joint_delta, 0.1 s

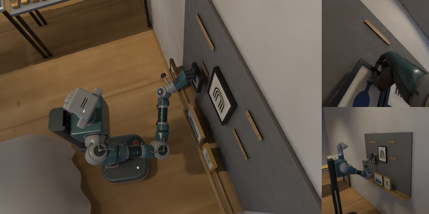R joints 60 1 -69 92 -58 -63 81, 630 200 1196, 98 16 -9, 8 6 99, 3, tips 18 34 106, 19 58 108, 6 45 63, -10 42 56, -22 42 51. Torso joints 682. Base. Camera 422 -443 2326, -1 38 -92, 99 -12 -7

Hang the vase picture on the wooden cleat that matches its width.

R531487521494533500478497t501508495i501491495m500499500r500499501l500500500 B500500500
